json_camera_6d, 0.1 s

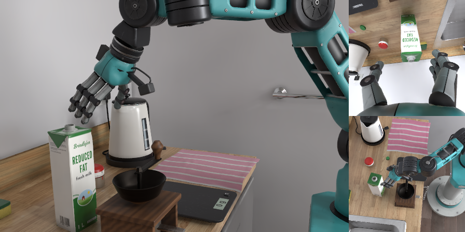R -152 -18 687, -45 78 44, -52 17 -84, 96, tips 0 -56 122, 19 55 123, 0 55 123, -19 55 123. Camera 395, -1 -98 -20
{"arm": {"position": [-0.152, -0.018, 0.687], "rotation": [0.725, 0.604, -0.331, -0.522, 0.168, -0.836], "gripper": 0.096, "thumb": [0.000, -0.056, 0.122], "index": [0.019, 0.055, 0.123], "middle": [0.000, 0.055, 0.123], "ring": [-0.019, 0.055, 0.123]}}

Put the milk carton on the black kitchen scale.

{"arm": {"position": [-0.175, -0.008, 0.692], "rotation": [0.703, 0.637, -0.317, -0.536, 0.182, -0.824], "gripper": 0.097, "thumb": [0.000, -0.056, 0.122], "index": [0.019, 0.055, 0.123], "middle": [0.000, 0.055, 0.123], "ring": [-0.019, 0.055, 0.123]}}
